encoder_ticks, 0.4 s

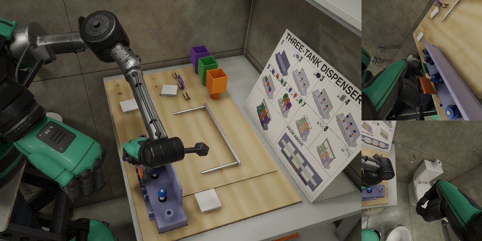R joints 133 74 -73 141 99 -115 88, 312 -238 321, 0 1 -100, 90 -44 -1, 0, tips 15 37 123, 18 49 125, 7 44 68, -10 41 61, -22 40 55. L joints 112 -7 -114 74 120 -113 172, 384 -26 81, -26 2 -97, 20 -98 -8, 30, tips 15 -16 124, 15 -76 125, 6 -45 63, -10 -43 56, -22 -41 51. Torso joints 232. Base. Camera 413 -546 729, 10 73 -68, 99 -14 0
3564,2892,1216,3655,3172,741,3050,0,15,37,123,18,49,125,7,44,68,-10,41,61,-22,40,55,3319,1969,756,2895,3418,765,4007,30,15,-16,124,15,-76,125,6,-45,63,-10,-43,56,-22,-41,51,232,0,0,2048

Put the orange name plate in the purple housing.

3564,2893,1217,3655,3172,742,3049,0,15,39,122,18,51,125,7,44,69,-10,41,61,-21,40,55,3307,1947,746,2868,3420,749,4011,14,16,-28,123,16,-64,124,6,-45,63,-10,-43,56,-21,-41,51,232,0,0,2048
